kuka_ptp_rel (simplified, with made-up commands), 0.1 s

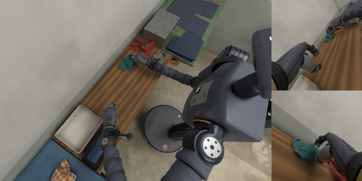R joints -2 6 -9 99 -32 -15 38, 599 -184 50, 74 2 -67, 67 1 74, 36, tips 15 21 124, 24 72 126, 6 72 125, -10 40 66, -21 39 60. L joints 94 80 -126 113 -3 18 72, 466 246 133, 27 -39 -88, -50 72 -47, 35, tips 14 -22 124, 24 -72 125, 7 -72 125, -10 -40 66, -21 -39 60. Torso joints 716. Base. Camera 308 346 876, 14 -35 -92, -85 -51 7

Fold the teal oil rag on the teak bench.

R: PTP_REL {A1 0.00, A2 -0.25, A3 0.29, A4 -0.01, A5 -0.18, A6 -0.08, A7 -0.05}
R: GRIP(35.8)
L: PTP_REL {A1 0.04, A2 0.02, A3 -0.03, A4 0.06, A5 -0.05, A6 -0.05, A7 0.04}
L: GRIP(34.9)
